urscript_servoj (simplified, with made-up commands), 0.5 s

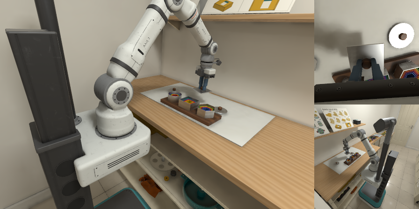R joints 0 32 95 0 53 11, 623 -2 115, 0 0 -100, -19 -98 0, 20. Torso joints 502. Base. Camera -187 -531 433, 59 68 -43, 77 -64 4
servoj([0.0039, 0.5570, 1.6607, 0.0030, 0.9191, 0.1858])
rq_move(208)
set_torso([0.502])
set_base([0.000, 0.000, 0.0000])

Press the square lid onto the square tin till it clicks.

servoj([0.0213, 0.3490, 2.0227, -0.0030, 0.7735, -0.0131])
rq_move(255)
